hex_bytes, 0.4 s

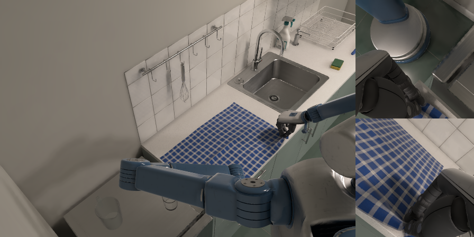R 535 1393 1192, -2 100 4, -77 -5 64, 0, tips 20 53 178, 30 70 178, 5 70 178, -18 70 173, -39 73 155. L 122 1387 776, -34 76 56, -38 -65 66, 0, tips 14 -58 175, 28 -68 177, 5 -74 180, -18 -70 173, -39 -73 155. Camera 1425, -4 72 70, 100 6 0

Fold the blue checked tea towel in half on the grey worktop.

8087FF830800800800FFF800800800800800800800800800800800800800800800801800800800800800FFF800800800800800800800800800800800800800800800
